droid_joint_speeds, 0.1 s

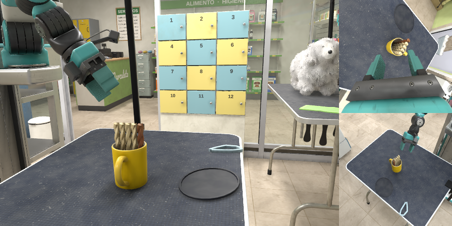R joints 44 30 133 -26 -9 87, 605 -297 219, 60 4 -80, 63 -64 44, 57. Torso joints 740. Camera 897 -882 308, -22 95 -23, 97 22 -2

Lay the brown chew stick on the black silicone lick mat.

[0.31, 0.35, 0.13, -0.56, -0.81, 1.06, 0.39, 0.000]
